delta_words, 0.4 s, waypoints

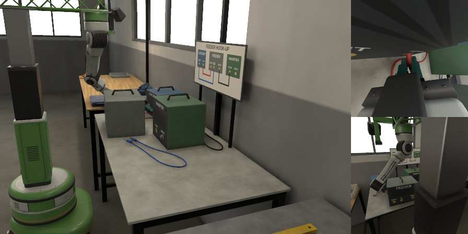R -170 596 2056, 80 45 -40, 25 -85 -47, 14. Base. Camera 655, 1 29 96, 100 -3 0

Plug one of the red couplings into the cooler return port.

R right 1 tipaway 0 open 17 B500500500
